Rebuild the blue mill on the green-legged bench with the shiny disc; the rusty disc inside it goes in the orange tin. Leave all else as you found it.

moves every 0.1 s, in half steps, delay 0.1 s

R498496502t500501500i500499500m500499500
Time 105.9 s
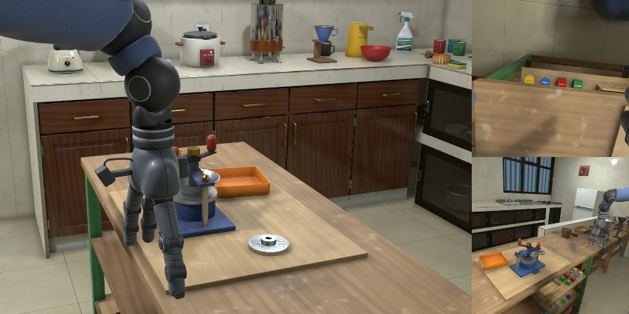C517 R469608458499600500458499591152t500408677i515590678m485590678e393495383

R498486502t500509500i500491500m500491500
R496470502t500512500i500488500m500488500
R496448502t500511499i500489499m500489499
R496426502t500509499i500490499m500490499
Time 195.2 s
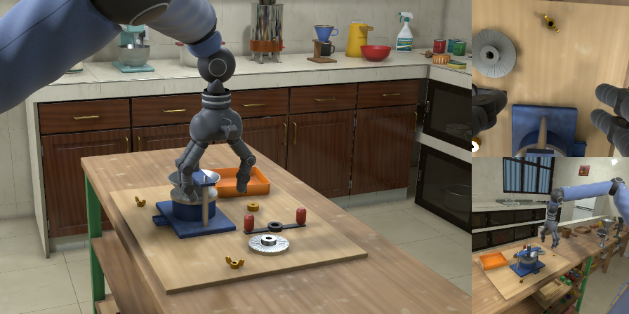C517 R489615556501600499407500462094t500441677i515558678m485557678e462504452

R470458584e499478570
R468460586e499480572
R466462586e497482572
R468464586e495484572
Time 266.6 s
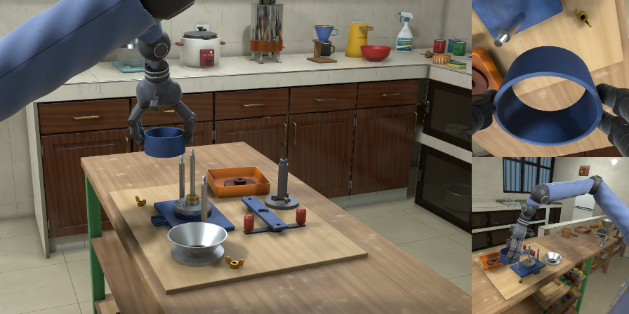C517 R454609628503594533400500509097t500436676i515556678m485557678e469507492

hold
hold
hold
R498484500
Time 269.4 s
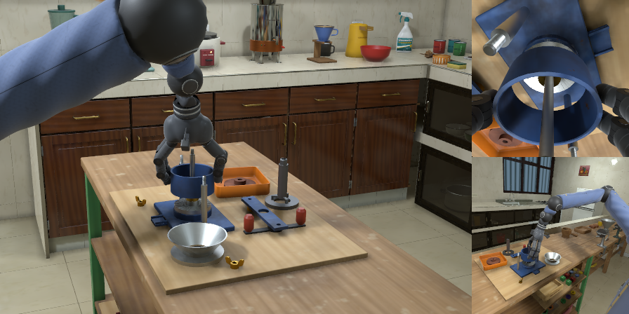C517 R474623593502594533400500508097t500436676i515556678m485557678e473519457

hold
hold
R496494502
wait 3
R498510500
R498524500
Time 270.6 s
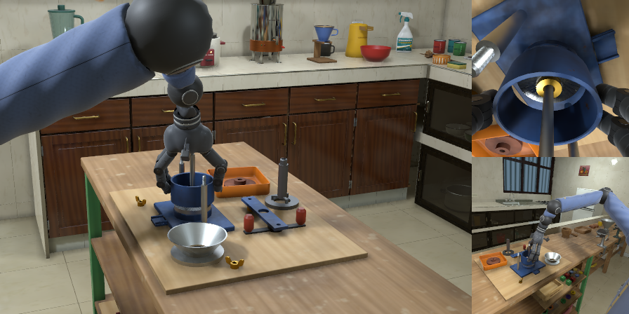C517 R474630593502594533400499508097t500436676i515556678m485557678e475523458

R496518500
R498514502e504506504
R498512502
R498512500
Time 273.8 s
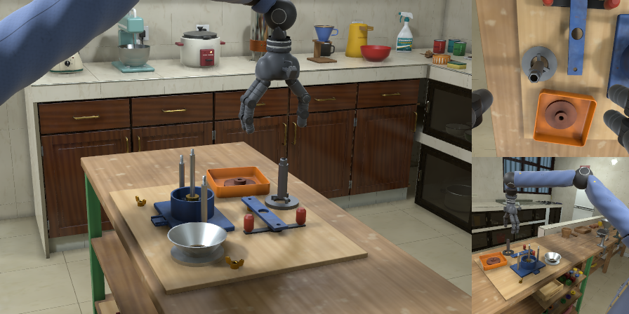C517 R528598621498600501406499465123t500426677i515572678m485572678e457504533

R512518505
hold
hold
hold
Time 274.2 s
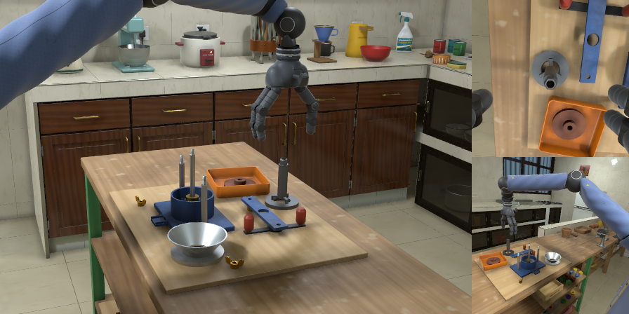C517 R531602622500600499407499463123t500426677i515572678m485572678e457506536

hold
hold
R498500502
R498500500
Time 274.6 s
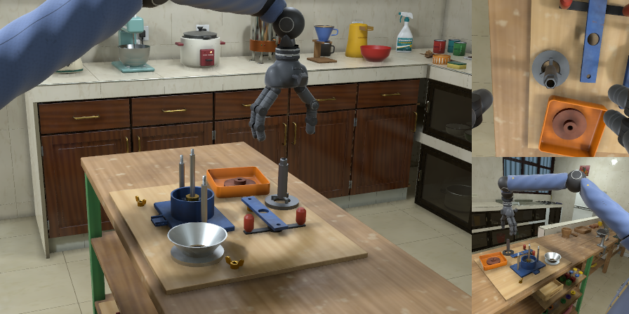C517 R531602622500600499407500463123t500426677i515572678m485572678e457506536

R496500500
hold
hold
hold
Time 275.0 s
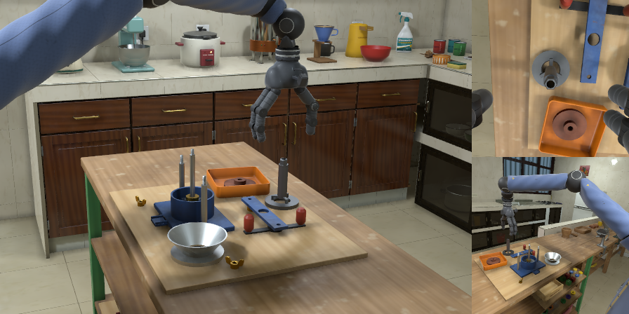C517 R531602622500600499407500463123t500426677i515572678m485572678e457506536

R500508502t500511500i500492500m500492500
R500520502t500514500i500488500m500488500
R500528502i500488500m500488500
R500532502t500506500i500488500m500488500
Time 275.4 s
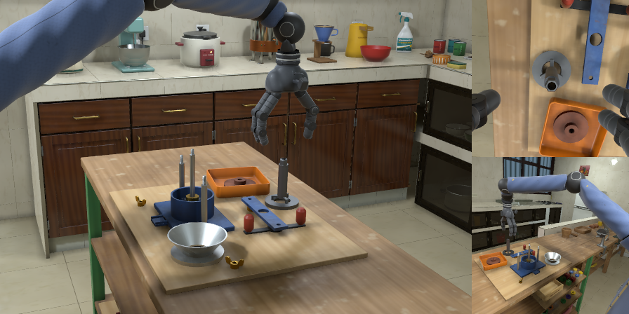C517 R532606622500600499407500463104t500437677i515563678m485563678e458508536

R498538502t500503500i500488500m500488500
R498544500t500503500i500488500m500488500
R496546500t500506500i500488500m500488500
R496548500t500509500i500488500m500488500
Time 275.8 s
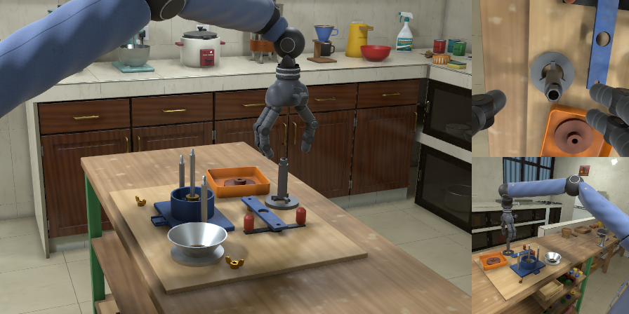C517 R532615622500600499407500463086t500441677i515550678m485550678e461512535

R496540502t500509500i500488500m500488500
R498532502t500511500i500488500m500488500
R496526500t500512500i500488500m500488500
R496520500t500512500i500488500m500488500
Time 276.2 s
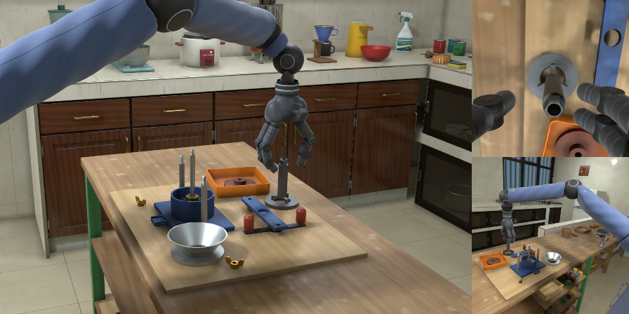C517 R532624622500600499407500462061t500453677i515536678m485536678e465517534

R498508500t500512500i500488500m500488500
Rt500512500i500488500m500488500
Rt500512500i500488500m500488500
Rt500512500i500495500m500495500
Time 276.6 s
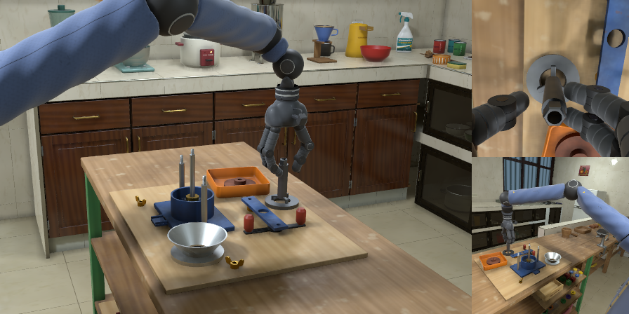C517 R532626622500600499407500463032t500468677i515522678m485522678e466518533

Rt500512500m500494500
Rt500512500m500500499
Rt500502498i500495498m500495498
Rt500505496i500489496m500490496
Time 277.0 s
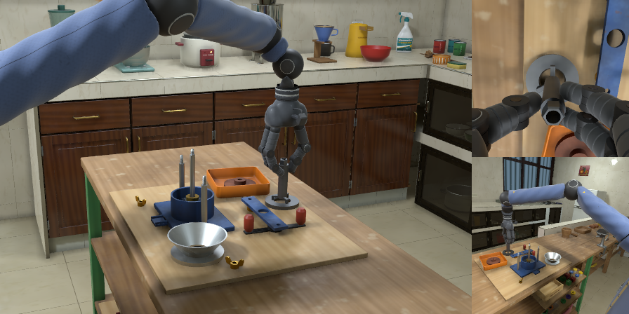C517 R532626622500600499407500463016t500480677i515519679m485518678e466518533

Rt500510494i500485495m500485495
Rt500509495i500489496m500489496
Rt500511495i500490496m500490496
R498494502t500513494i500489496m500489496
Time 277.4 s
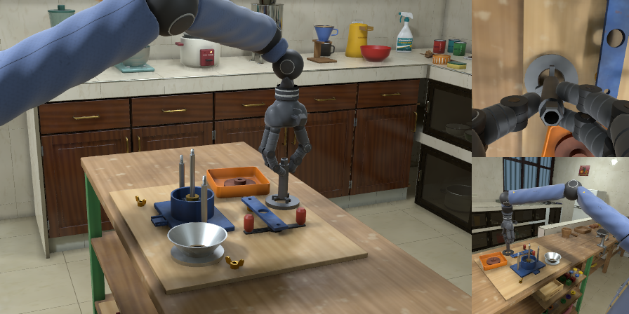C517 R532627622500600499407500463013t500479675i515515677m485514677e466518533

R496486502t500509497i500493498m500493498
R496472500500502500500e491492511
R492446497500510500500t500511496i500491497m500491497
R486424495500520500500t500512495i500489495m500489495
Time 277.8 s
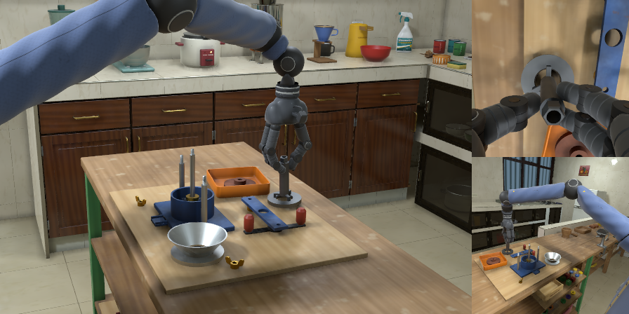C517 R532622622500600499406499466013t500479675i515515678m485515678e464515533

R473408488500528500500t500514494i500488495m500488495
R461406483500534500500
R448410476500538500500t500516494i500487495m500487495
R438418474500538502500e479450462
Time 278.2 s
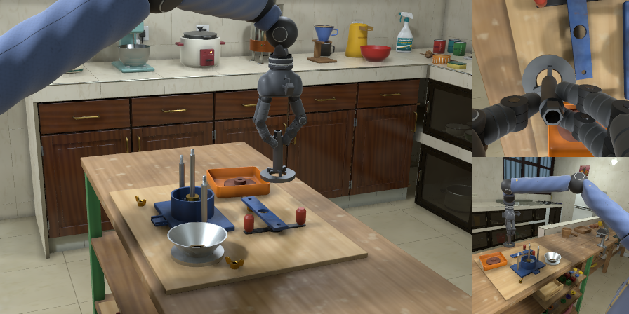C517 R526605619500600500401500486012t500479675i515515677m485514678e461508528

R430424469500538502500e471442460
R424430467498536502500e465440455
R420438464498536502500e469446452
R416444464500538502500e476454446
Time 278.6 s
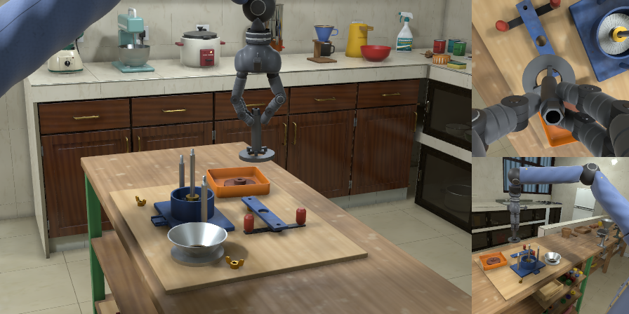C517 R508588610500600499402500519012t500480675i515515678m485514678e454491512

R416450462500538502500e470454446
R417454460500536502500e472460446
R411456460500538502500e470462444
R409464460500538504500e470464444
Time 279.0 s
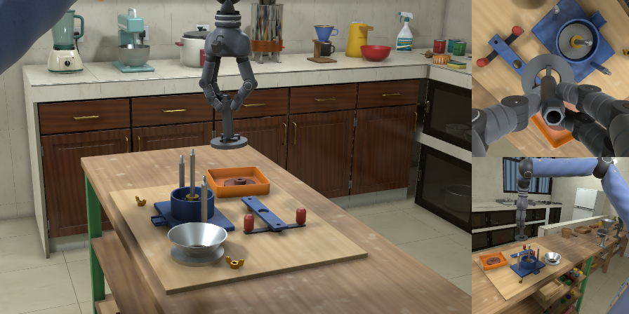C517 R490579601501600500411501546012t500480675i515515678m485514678e447481497

R416478464500532504500e485480451
R430494469498528504500e501498458
R459514481498518502500e512510477
R482526495500508502500e519516491
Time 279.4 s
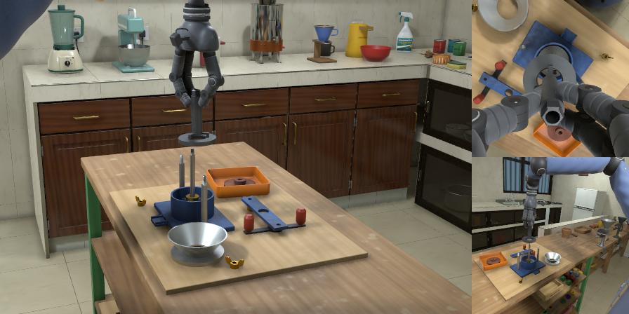C517 R476578594500600499423500564012t500480675i515515678m485514678e445478487

R494518502e516514499
R496502502e508508503
Re502504502
hold
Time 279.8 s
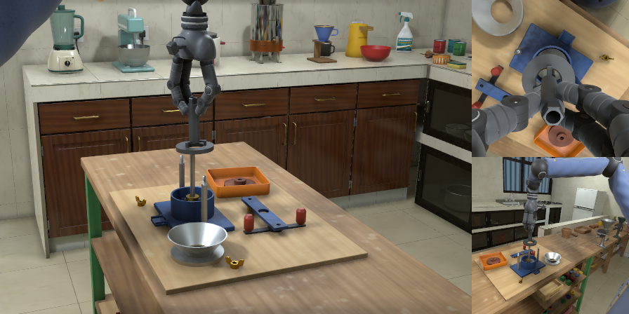C517 R476581594499600499424500565012t500480675i515515678m485514678e447480486

hold
hold
R496506506500500504500
R495514508499500508500
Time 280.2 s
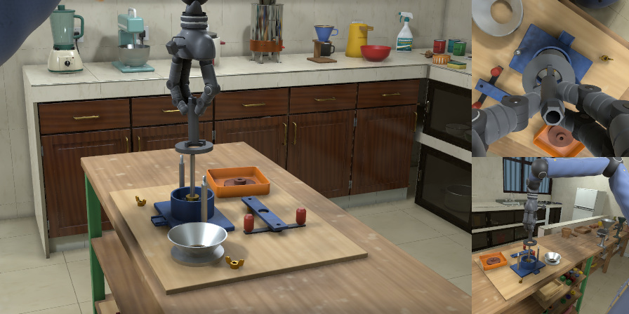C517 R475582594498600499424499564012t500480675i515515678m485514678e448481487

R496516506
R496512502
R496512500
R496512502
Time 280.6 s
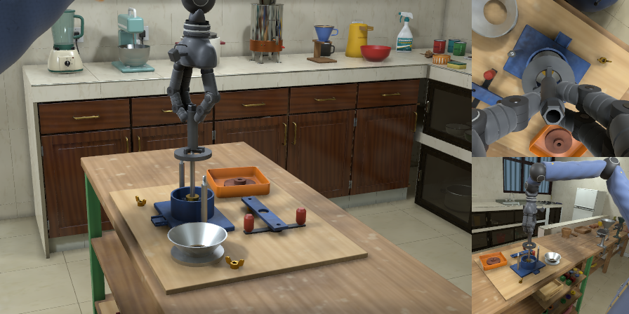C517 R475587595495600499424497564012t500480675i515515678m485514678e450484487

R496512502
R498514502
R498518502e510510503
R496524502t500515494i500486494m500486494e512512503
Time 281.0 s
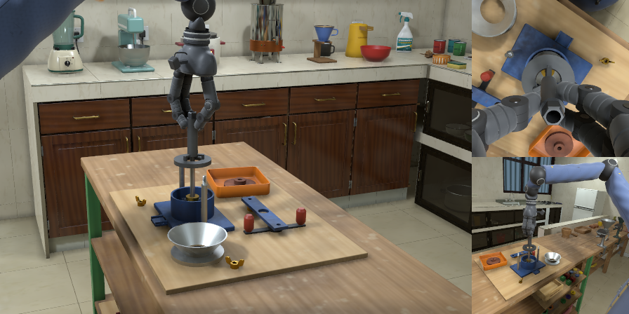C517 R475591595495600499424497564012t500480675i515515678m485514678e452486488

R496540500e522522502
R498558500e530534502
R498568502e534538504
R496566502e532538506
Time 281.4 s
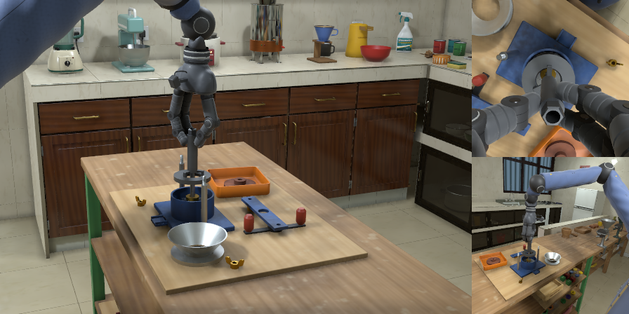C517 R475602595495600499424497564012t500480675i515514678m485514678e456490488

R496554502e526534504
R498542502e520528503
R498524502e514518503
R496512502e510512501
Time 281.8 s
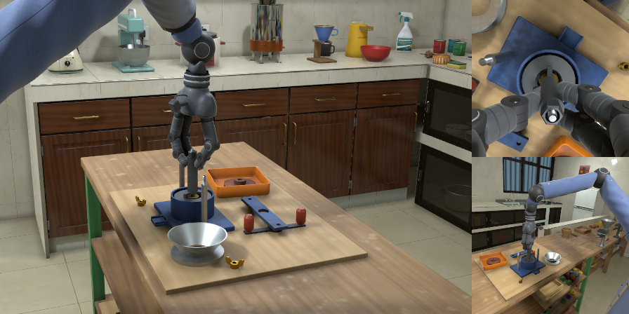C517 R475615595495600499423497564012t500479676i515514678m485513677e462497489

R498504502e506508500
Re504504500
hold
hold
